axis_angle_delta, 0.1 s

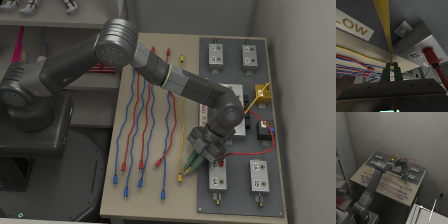R 625 -233 831, -45 -42 -79, 68 -73 0, 9. Base. Camera 584 -811 1948, -3 57 -82, 100 5 0

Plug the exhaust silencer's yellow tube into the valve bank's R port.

position: -0.1 0.1 2.5; rotation: 0.60 -0.70 -0.38 8.5; gripper: 0.0
base: 0.0 0.0 0.0
